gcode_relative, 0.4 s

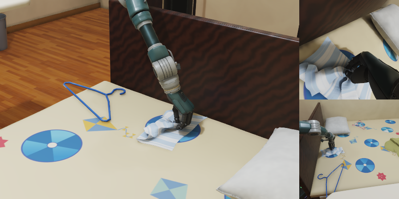R 607 -125 25, -11 -20 -97, 50 84 -23, 0, tips 17 46 122, 21 60 124, 4 54 125, -12 56 121, -28 58 109. Camera 1916 -428 805, -88 13 -46, 14 99 2

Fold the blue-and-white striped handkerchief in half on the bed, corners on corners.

G91 G1 X0.0 Y0.1 Z0.0 A0.0 B0.0 C0.0 S20.5
M100 (thumb) -1.4 -17.4 4.0
M100 (index) 0.7 6.3 1.8
M100 (middle) 0.2 8.6 0.9
M100 (ring) 0.0 5.1 -0.1
M100 (little) -0.7 6.7 0.0
